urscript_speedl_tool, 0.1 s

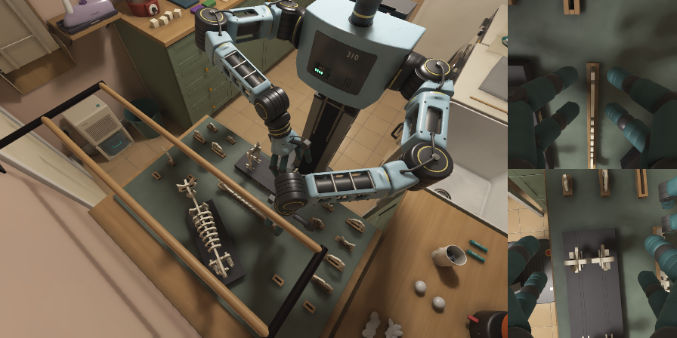R 128 606 346, 36 87 -34, -69 0 -73, 88, tips 19 -52 131, 19 52 131, -19 52 131, -19 -52 131. L 86 680 205, 0 100 0, -63 0 -78, 24, tips 19 20 131, 19 -20 131, -19 -20 131, -19 20 131. Base. Camera 1661, 1 87 49, 100 -1 0

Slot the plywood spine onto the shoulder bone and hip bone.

speedl(in_tool([-0.142, 0.078, -0.127, -0.30, 0.03, 0.66]), a=5) # right
rq_move(52) # right
set_thumb([0.000, 0.000, 0.000]) # right
set_index([0.000, 0.000, 0.000]) # right
set_middle([0.000, 0.000, 0.000]) # right
set_ring([0.000, 0.000, 0.000]) # right
speedl(in_tool([-0.107, 0.000, 0.018, 0.00, 0.00, 0.00]), a=5) # left
rq_move(201) # left
set_thumb([0.000, 0.000, 0.000]) # left
set_index([0.000, 0.000, 0.000]) # left
set_middle([0.000, 0.000, 0.000]) # left
set_ring([0.000, 0.000, 0.000]) # left
set_base([0.000, 0.000, 0.00])
